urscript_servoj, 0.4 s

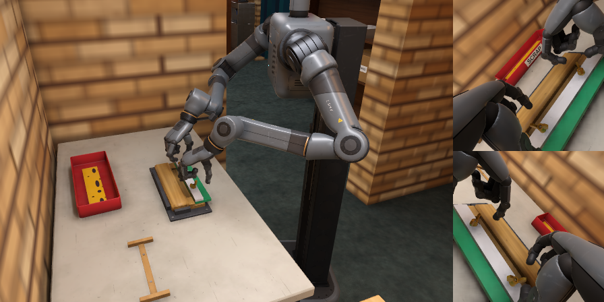R joints 46 26 -79 104 19 -57 54, 460 131 74, 0 5 -100, 73 68 3, 18, tips 18 22 108, 26 70 109, 6 44 75, -13 40 67. L joints -29 39 -14 136 9 -59 31, 398 277 78, 3 -2 -100, -100 2 -3, 46, tips 17 -4 124, 27 -89 125, 6 -43 74, -13 -40 67. Torso joints 771. Base. Camera 312 1267 696, -2 -89 -46, -100 2 0
servoj([0.7959, 0.4595, -1.3707, 1.8230, 0.3366, -0.9944, 0.9451]) # right
rq_move(206) # right
set_thumb([0.018, 0.022, 0.108]) # right
set_index([0.026, 0.070, 0.109]) # right
set_middle([0.006, 0.044, 0.075]) # right
set_ring([-0.013, 0.040, 0.067]) # right
servoj([-0.5091, 0.6754, -0.2434, 2.3650, 0.1600, -1.0281, 0.5429]) # left
rq_move(133) # left
set_thumb([0.017, -0.004, 0.124]) # left
set_index([0.027, -0.089, 0.125]) # left
set_middle([0.006, -0.043, 0.074]) # left
set_ring([-0.013, -0.040, 0.067]) # left
set_torso([0.771])
set_base([0.000, 0.000, 0.0000])

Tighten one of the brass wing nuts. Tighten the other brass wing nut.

servoj([0.7910, 0.5006, -1.3851, 1.9330, 0.3353, -1.0787, 0.9374]) # right
set_index([0.026, 0.071, 0.109]) # right
set_middle([0.006, 0.044, 0.074]) # right
set_ring([-0.013, 0.040, 0.066]) # right
servoj([-0.5538, 0.6998, -0.2551, 2.4251, 0.1559, -1.0575, 0.5234]) # left
set_index([0.028, -0.089, 0.125]) # left
set_middle([0.006, -0.044, 0.074]) # left
